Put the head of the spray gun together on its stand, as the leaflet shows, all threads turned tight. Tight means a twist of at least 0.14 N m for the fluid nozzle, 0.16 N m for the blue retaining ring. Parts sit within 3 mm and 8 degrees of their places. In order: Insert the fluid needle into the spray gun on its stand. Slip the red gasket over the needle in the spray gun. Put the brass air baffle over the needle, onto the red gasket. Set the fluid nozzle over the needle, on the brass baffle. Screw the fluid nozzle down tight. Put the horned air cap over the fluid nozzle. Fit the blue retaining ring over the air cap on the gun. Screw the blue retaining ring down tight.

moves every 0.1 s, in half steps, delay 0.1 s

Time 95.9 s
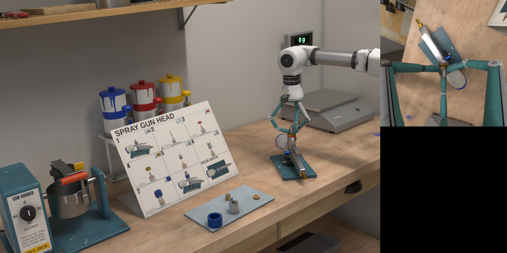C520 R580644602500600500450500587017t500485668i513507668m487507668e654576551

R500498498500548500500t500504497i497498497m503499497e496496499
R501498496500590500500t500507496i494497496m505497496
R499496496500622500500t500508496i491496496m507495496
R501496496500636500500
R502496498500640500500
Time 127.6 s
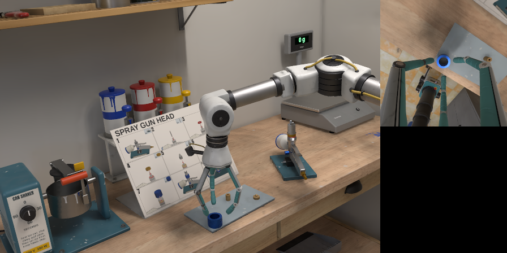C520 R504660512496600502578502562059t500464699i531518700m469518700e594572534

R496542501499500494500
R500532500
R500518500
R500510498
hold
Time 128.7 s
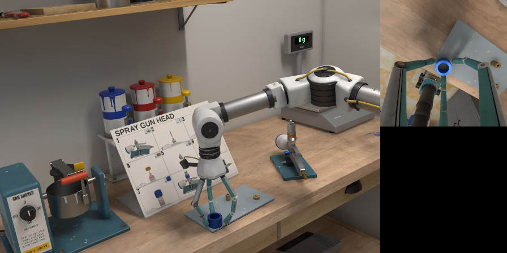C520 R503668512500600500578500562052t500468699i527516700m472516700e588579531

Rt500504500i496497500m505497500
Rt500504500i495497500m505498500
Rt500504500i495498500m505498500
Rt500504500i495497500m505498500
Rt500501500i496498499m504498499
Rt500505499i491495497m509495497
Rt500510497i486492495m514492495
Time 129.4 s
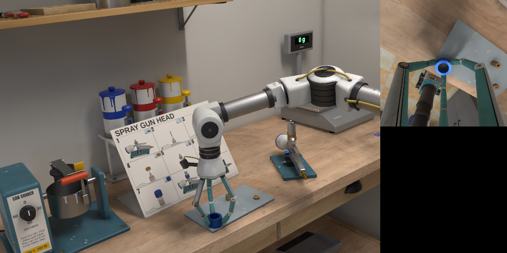C520 R503668512500600500578500562039t500473699i522513700m478513700e588579531

Rt500511497i486492495m514492495
R501492496
R501482496
R502466498
R502450498
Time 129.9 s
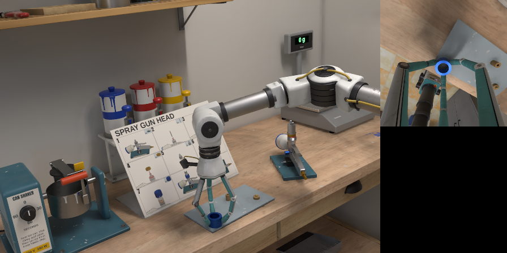C520 R503667512500600500578500562037t500474699i521512699m479512699e588579531

R500444498
R499446496
R499460496
hold
hold
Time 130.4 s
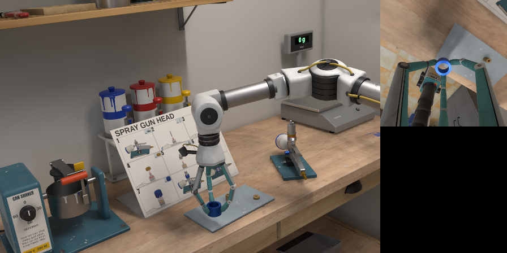C520 R503658512500600500578500562037t500474699i521512699m479512699e589574531

hold
hold
R512482510500494500500
R526464525500488500500
R543440546500480500500
R556422560500476500500
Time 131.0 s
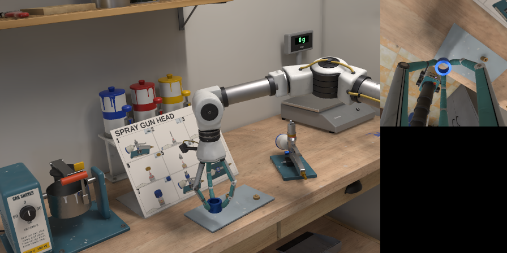C520 R504655514500600500576500564037t500474699i521512699m479512699e591573532

R562412571500472500500e568462533
R567406574500470500500e572458530
R567406576500468500500
R569408575500468500500
R570412579502468498500
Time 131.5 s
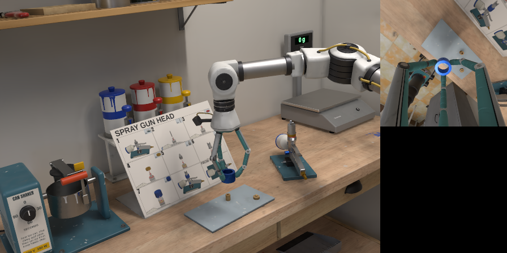C520 R517638529500600500562500578037t500474699i521512699m479512699e606564539

R573420583502468498500
R578428588502466500500
R583440591500468500500
R585452594500468500500
R586464598500468498500e567498516
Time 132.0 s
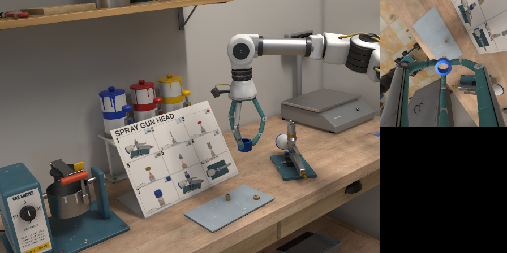C520 R532622547499600500542500591037t500474699i521512699m479512699e621560543

R587476600502470498500
R589486602502470498500
R591492599502470500500
R591498601500472500500
R589500602500472500500
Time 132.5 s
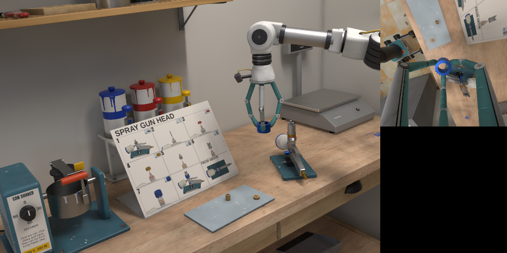C520 R551617568500600500521500598037t500474699i521512699m479512699e636561547

R589500602502472498500
R586498596502472498500
R583498591502474500500e534510505
R566498572502478500500e523506503
R550498553502484500500e516502501
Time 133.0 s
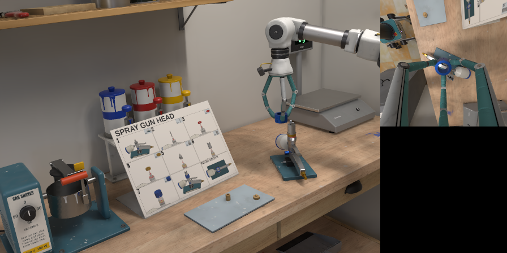C520 R569618590500600500501500600037t500474699i521512699m479512699e646564549

R529496529
hold
hold
hold
R499498496
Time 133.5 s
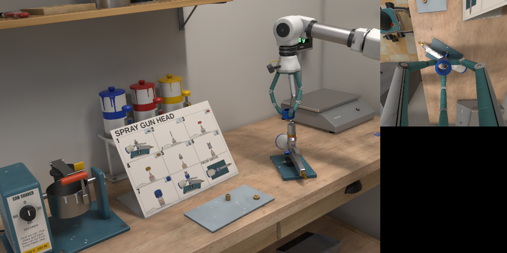C520 R576617597500600500494500600037t500474699i521512699m479512699e649564548

hold
hold
hold
R499498494
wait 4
R513502512
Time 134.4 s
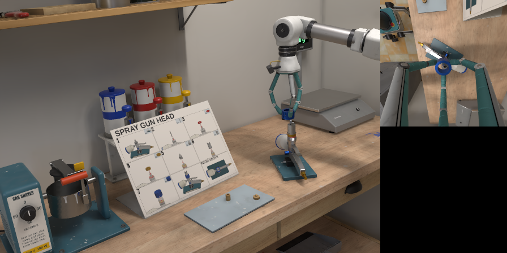C520 R575618597500600501494499600037t500474699i521512699m479512699e649564548

R523510524498500500500
R527524529494500501500
R521534524488500501500
R512540516486500501500
R504538507485500499500
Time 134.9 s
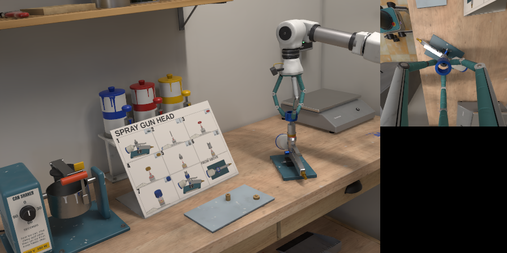C520 R579622602500600496494504600037t500474699i521512699m479512699e649566549

R500526502490500500500
hold
hold
hold
R499502494
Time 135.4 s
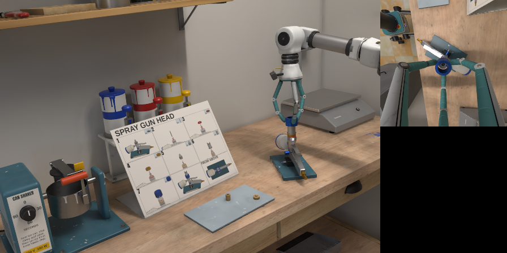C520 R580627602500600490494510599037t500474699i521512699m479512699e646569550

R498506492
R498508492
R498506492
R501504494
R501502494i487491496m514493496
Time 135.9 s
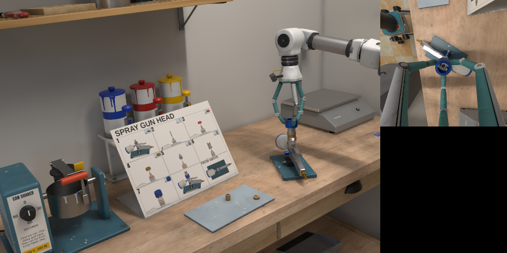C520 R579628602500600490494510599037t500474699i521512699m479512699e646570550

R501502494
R500500492500500502500
R500502492502500502500
R501502494503500503500
R503502493508500509500
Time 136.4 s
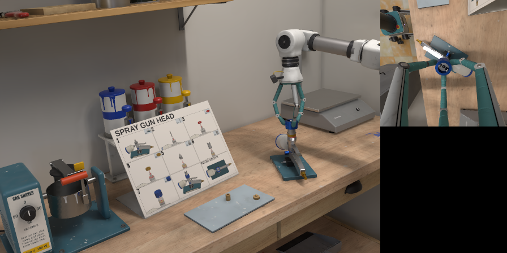C520 R579630601499600491494509599037t500475699i521512700m479513699e648571550

R505504495511500514500
R507504494514500516500
R507504492511500514500i486492495m513492496
R501504494508500510500
hold
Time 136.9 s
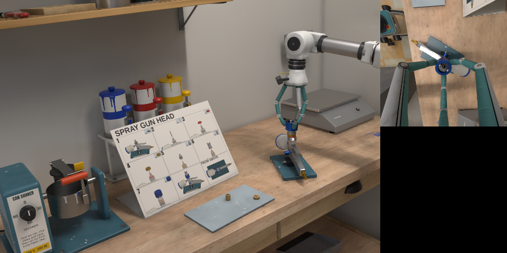C520 R580631601491600498494501600037t500474699i521512699m479512699e657572550

R497502497
R497500497500500500500
R497502497
R495500495
R497502495501500496500
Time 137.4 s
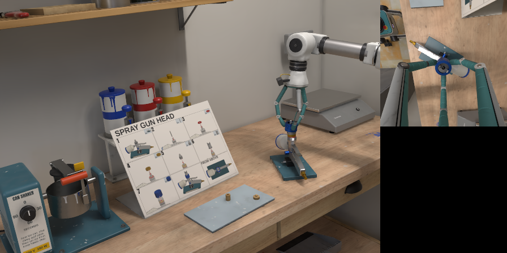C520 R579632601489599500494500600037t500474699i521512699m479512699e659573550

R497502495500500490500
R497504497501500485500
R499506496501500484500
R499510496501500487500
R501514496
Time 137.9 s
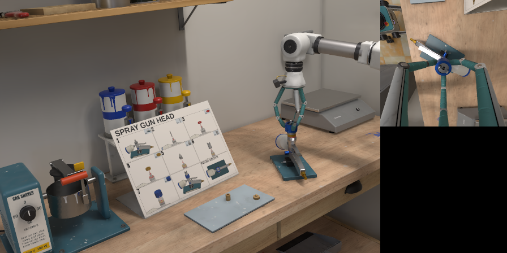C520 R579632601496600500494500600037t500475699i521512699m479512699e655572550

R501516496
R501520496
R502524498
R500516498
R501508496
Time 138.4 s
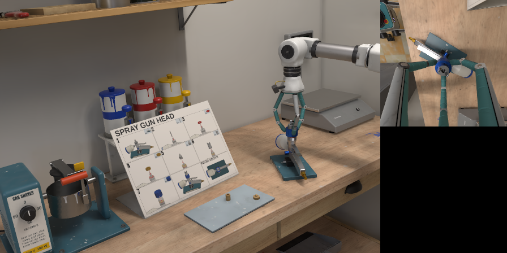C520 R580637601499600500494500600037t500475699i521512699m479512699e654573551

R499506496
hold
hold
hold
hold
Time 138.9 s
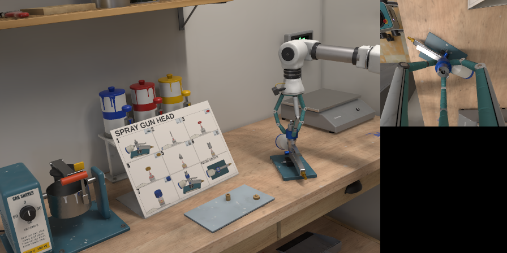C520 R580638602499600500494500600037t500475699i521512699m478513700e654574551

hold
R499496494500544500500
R499496496500590500500e498494498
R499496496498626500500
R499496496498636500500
R499496496498640500500
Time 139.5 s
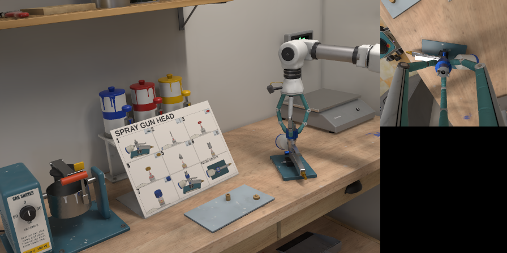C520 R580638602499600500541500591037t500475699i521512699m478513700e654573551

R499496496498640500500
R499496496500640500500
R499496496500640500500
R499496496498640500500i486492496m514490495e498492498
R499496496498642500500
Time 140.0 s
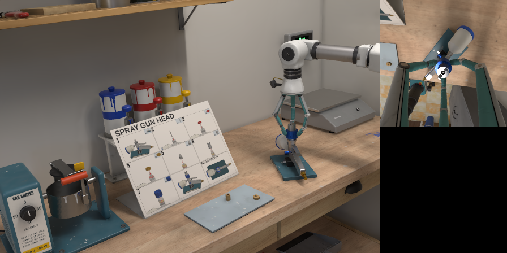C520 R580638602499600500599501514037t500475699i521512699m479513700e654573550

R499496496498642500500
R499496496498640500500
R499496496498640500500
R499496496498640500500
R499496496498642500500
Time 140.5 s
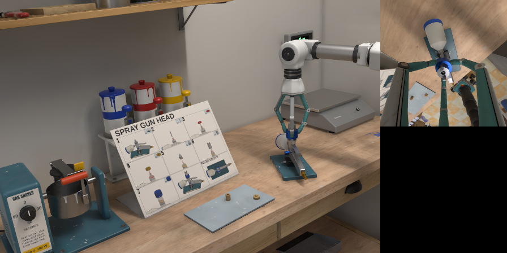C520 R580639601499600500565501424037t500475699i521512699m479513700e654571550

R499498496498640500500
R499498496498640500500e498494498
R499496496498640500500
R499496496498642500500
R499496496498642500500
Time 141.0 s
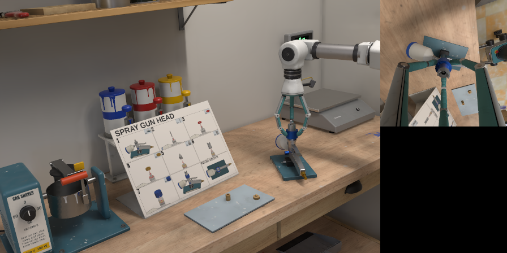C520 R580639601499600500470500404037t500475699i521512699m479513699e654570550

R501498496498642500500
R501498496498640500500
R501496496498640500500
R499496496498640500500e498496498
R499496496498640500500
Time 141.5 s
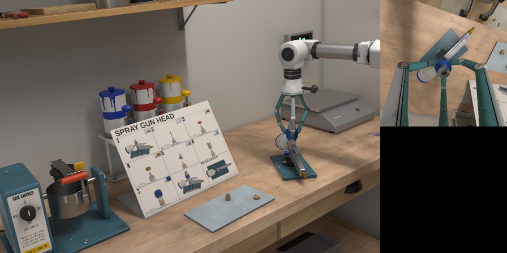C520 R580639601499600500403499474037t500475699i521512699m479512700e654569550

R499496496498634500500
R501496496500596500500
R501496496500554500500t500506499i491496498m510494497
hold
Rm510493497
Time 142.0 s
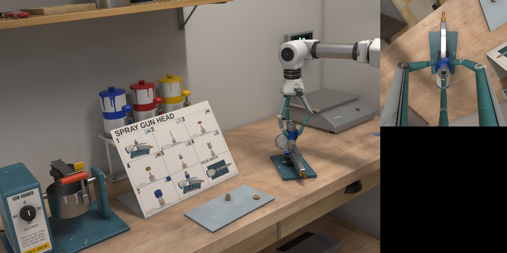C520 R580639601499600500410499544038t500475699i521513699m478513700e654568549

Ri490495497
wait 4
R501496496
hold
hold
R501496496502498500500t500503499i495497498m505496498
R501496496502490500500t500499500i500499500m500499500
R501496496502454500500i501500500m499500500
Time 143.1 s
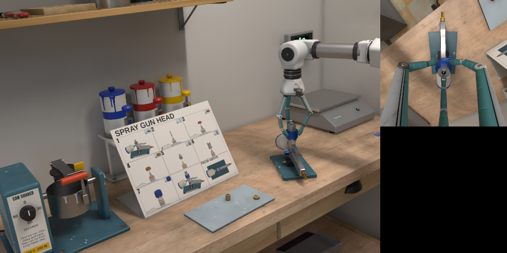C520 R580639601499600500411499545038t500474699i521513699m478513700e654568549

R501496496502414500500t500498500i501501500m499501500
R501496496502382500500t500498500i502501500m499501500e498508502
R501496496502368500500t500497500i502501500m498502500
R501496496502364500500i503501500m498502500
R500496498502364500500t500498500i503501500m497502500
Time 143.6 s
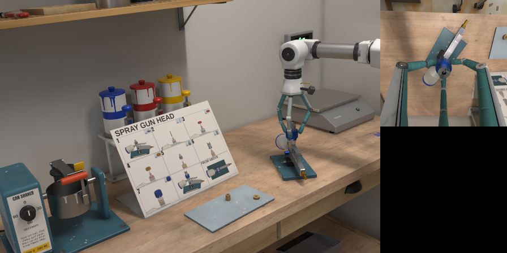C520 R580638601499600501402499479045t500471699i524515700m475515700e655568549

R500498498502364500500e495508503
R500498498502364500500
R499498496502362500500i501500500
R499496496502362500500t500499501
R500496498502362500500
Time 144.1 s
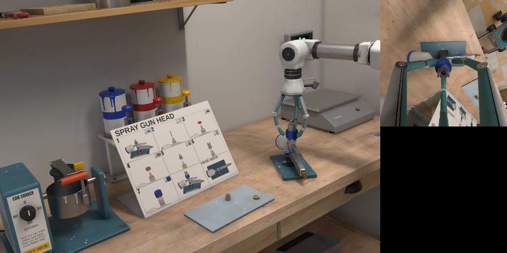C520 R580639601499600500463500407050t500469699i527516700m472516700e655570550

R500496498502364500500m500500499
R501496496502364500500e496502501
R501498496502364500500
R499496496504362499500
R499496496502362500500
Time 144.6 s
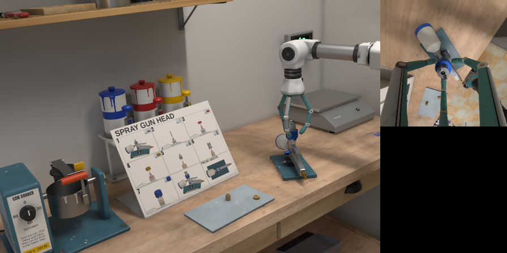C520 R580638601499600500557501418051t500468700i527516700m472516699e654570550

R499496496502362500500
R500498498502364500500
R499498496502364500500
R499496496502364500500
R499496496502364500500e498504500
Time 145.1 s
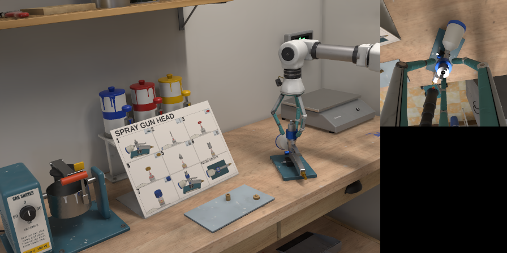C520 R580638602499600500600501502051t500468700i527516700m472516699e654572550

R499496496502362500500
R499496496502362500500
R499496496502362500500
R501498496502364500500
R501498496502364500500
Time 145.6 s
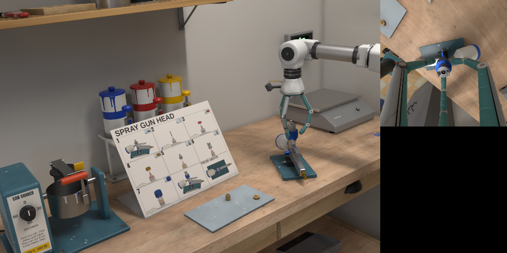C520 R580638601499600500554500584051t500468700i527516700m472516699e654573551

R501496496502364500500
R501496496502370500500e496500501
R499496496500406500500
hold
R499496496500482500500
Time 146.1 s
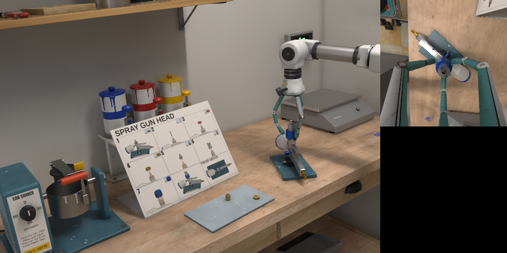C520 R580638601499600500471499596051t500468700i527516700m472516699e655573551

hold
hold
hold
Rt500506500i495497500m504498501
R499496496500502500500
R499496496500504500500t500506500i495497500m504497500
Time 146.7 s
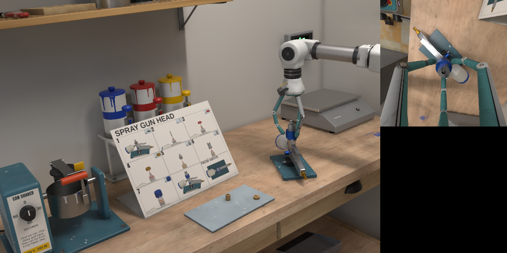C520 R580638601499600500467499594045t500472700i524514700m474515700e654573551

R499496496500512500500t500506500i495497500m505497500
R502498498500546500500t500502499i498499499m502499499
R500498498500586500500t500505498i493496498m507496498
R500498498500618500500t500509497i487494496m512492496
R499498496498632500500t500512497i484492495m514491496
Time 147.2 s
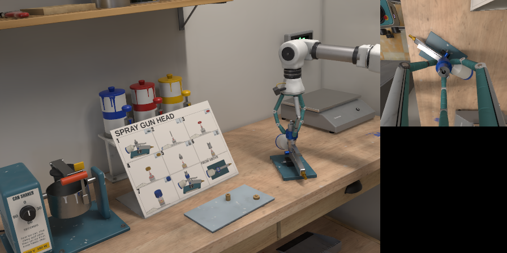C520 R580638601499600500497500600038t500475699i522512700m478514699e654573551

R499496496498636500500t500508498i489496497m508494498
R499496496498636500500
R499496496500636500500e500494498
R499498496500636500500m509493497
R501496496498638500500
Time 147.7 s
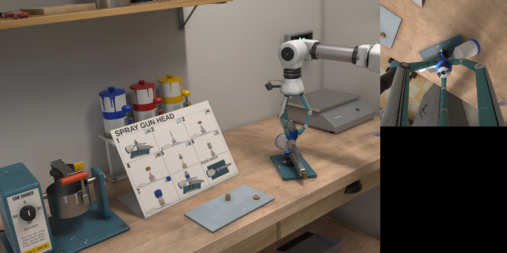C520 R579638601499600500581501559038t500476699i522512699m478514700e654573551

R502498498498638500500
R502498498498638500500
R501496496500636500500
R501496496500636500500e500494498
R501496496498636500500
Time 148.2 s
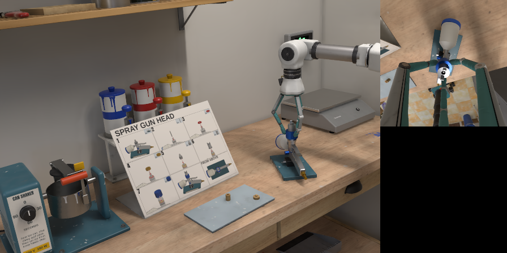C520 R580638602499600500594501466037t500476699i522512699m478513699e654572550

R499496496498638500500
R499496496498638500500
R499498496498636500500
R501498496500636500500
R501496496500636500500e500494498
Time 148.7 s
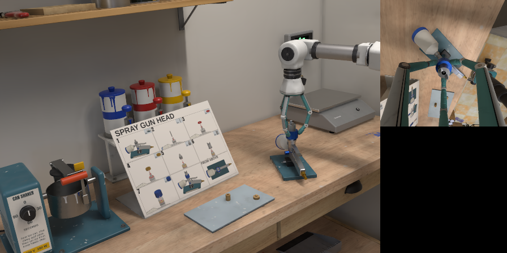C520 R580638602499600500524500403037t500476699i522512699m478513699e654571550

R501496496498638500500
R499496496498638502500
R499498496498638502500
R499498496498636500500
R499498496498636500500
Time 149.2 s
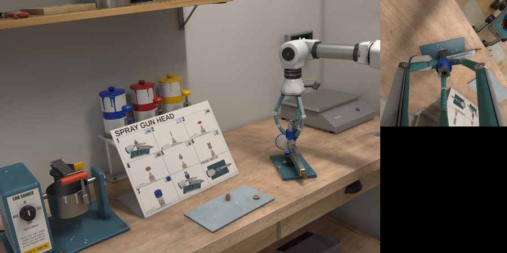C520 R580638602499600500432499427037t500476699i522512699m478513699e654569550

R499496496498636500500e496494499
R499496496498638500500
R499496496498638500500m508493497
R499498496498630500500
R499498496500594500500
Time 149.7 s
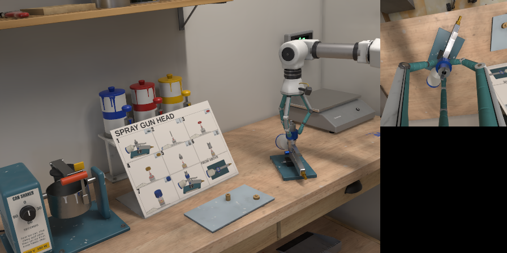C520 R580639601499600500401499515037t500476699i522512699m478513699e654568549

hold
hold
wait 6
R500498498
hold
hold
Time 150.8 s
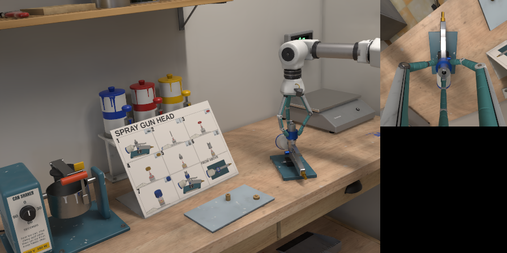C520 R580639601499600500411499545037t500476699i522512699m478513699e654568549

Rt500504499i495497499m504497499
R500498498500492500500t500501500i499500500m500500501
R500498498500454500500t500499500i501501500m499501500
R500498498502412500500t500499500i501501500m499501500
R500498498502382500500t500498500i502501500m498501500e497508503
R500496498502368500500t500498500i502501500m498501500
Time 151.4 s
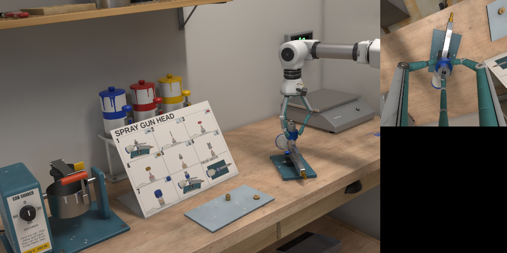C520 R580639602499600500401499517042t500473700i524514700m476514700e654568549

R501496496502364500500t500496500i504502500m497502500
R501498496502364500500
R499498496502364500500i502501500
R500498498502364500500e498506500
R500496498502362500500
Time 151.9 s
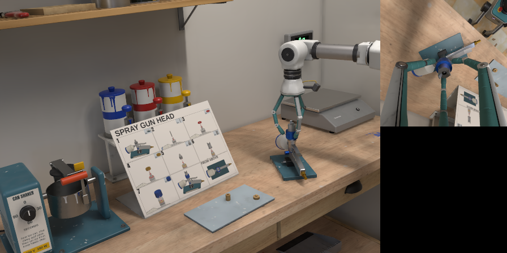C520 R580639602499600500430499428050t500469700i528516700m473516700e654570550

R499496496502362500500
R499496496502364500500
R499498496502364500500
R499498496502364500500
R499498496502362500500
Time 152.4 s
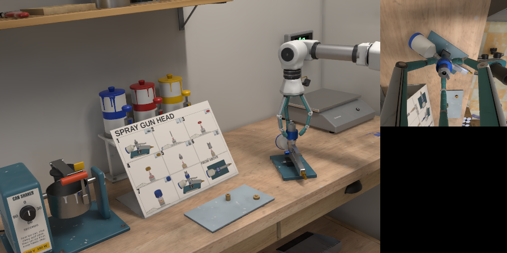C520 R580639602499600500521500402050t500469700i527516700m473516700e654571550

R499496496502362500500e498504500
R499496496502362502500
R499496496502364502500
R499498496502364500500
R499498496502364500500
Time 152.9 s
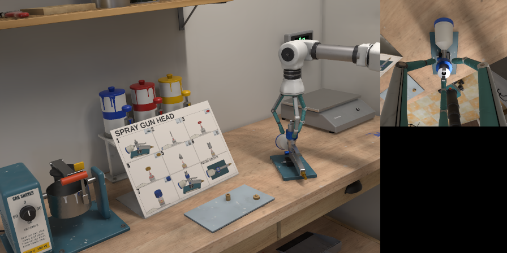C520 R579639602498600500593502463050t500469700i527516700m473516700e654572550

R499498496502364500500
R501496496502362500500
R501496496502362500500e498504500
R501496496502362500500
R499496494502364500500
